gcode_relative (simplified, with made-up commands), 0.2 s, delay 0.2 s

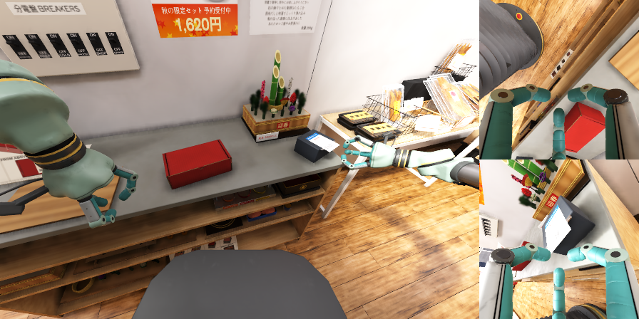R 613 -405 81, 64 69 -34, -23 -25 -94, 30, tips 0 -23 133, 20 11 132, -20 11 132. L 313 273 175, 5 1 -100, 13 99 2, 30, tips 0 23 133, 20 -11 133, -20 -12 133. Base. Head 0 42. Camera 108 -1 496, 74 0 -67, 0 -100 0

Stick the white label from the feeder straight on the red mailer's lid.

T1 G91 G1 X11.1 Y8.5 Z-0.9 A0.0 B0.0 C0.0 S29.8
T2 G91 G1 X0.0 Y0.0 Z0.0 A0.0 B0.0 C0.0 S29.7
